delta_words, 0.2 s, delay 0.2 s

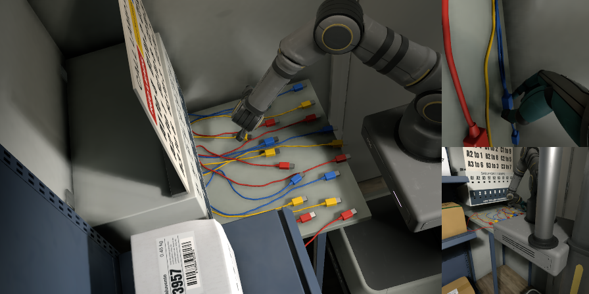R -49 1027 785, 49 81 33, -46 -9 88, 14, tips 12 21 104, 13 58 105, 5 36 62. Base. Camera 1883, -14 84 53, 99 17 0

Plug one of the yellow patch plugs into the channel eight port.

R left 9 up 27 near 14 tipnear 1 cw 4 tipleft 5t500501500i500499500m500500500 B500500500
